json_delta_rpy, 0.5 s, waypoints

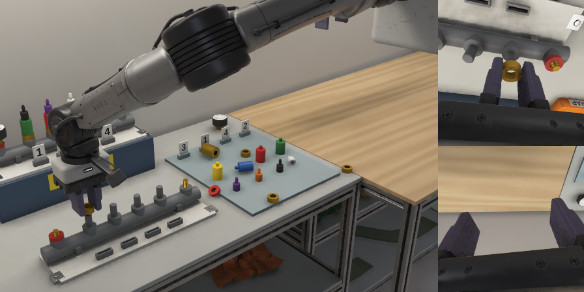R 380 -202 1057, 0 0 -100, 0 100 0, 94. L 388 648 861, 1 0 -100, 16 99 0, 23. Base. Camera -408 1152 1428, 60 -67 -44, -75 -66 -1

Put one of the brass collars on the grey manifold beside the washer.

{"right": {"position": {"x": 0.1, "y": -0.1, "z": 0.3}}, "left": {"position": {"x": 0.1, "y": 0.2, "z": -6.6}, "rotation": {"roll": 0.0, "pitch": 0.0, "yaw": 8.3}, "grip": 0.02}, "base": {"forward": 0.0, "left": -0.1, "turn_left": 0.0}}
